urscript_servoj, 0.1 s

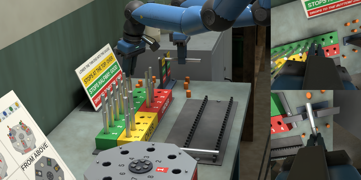R joints 21 2 97 0 -99 -15, 430 -348 116, 1 0 -100, -10 -100 0, 14. L joints -32 32 60 0 -77 1, 590 -106 157, 23 -14 -96, -52 -86 0, 12. Torso joints 827. Base. Camera 219 1328 681, 22 -90 -37, -98 -21 -8
servoj([0.3652, 0.0430, 1.6888, 0.0057, -1.7228, -0.2657]) # right
rq_move(217) # right
servoj([-0.5647, 0.5616, 1.0434, -0.0061, -1.3358, 0.0243]) # left
rq_move(224) # left
set_torso([0.827])
set_base([0.000, 0.000, 0.0000])

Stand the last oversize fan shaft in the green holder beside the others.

servoj([0.3644, 0.0468, 1.6813, 0.0031, -1.7301, -0.2654]) # right
rq_move(255) # right
servoj([-0.5646, 0.5653, 1.0105, -0.0062, -1.3065, 0.0243]) # left
rq_move(234) # left
set_base([0.000, 0.000, 0.0001])
